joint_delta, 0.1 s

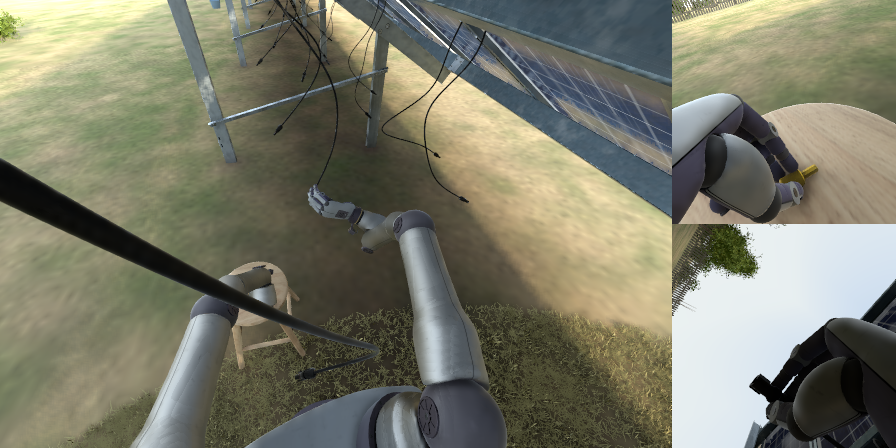R joints 24 78 70 -78 -90 -60, 736 -234 833, 94 26 21, -33 87 37, 10, tips 18 42 136, 24 69 138, 5 68 139, -13 62 134. L joints -8 103 43 78 -45 -26, 661 95 471, 37 -14 -92, -51 -85 -7, 10, tips 17 -37 136, 24 -63 137, 5 -63 138, -11 -28 71. Camera 44 -30 1444, 63 -26 -73, -38 -93 0

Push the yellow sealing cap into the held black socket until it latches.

R500500500500500500490t503530487i498479492m500488495r500499500 L512471579381546551490t500494499i500503499m500504498r500499501
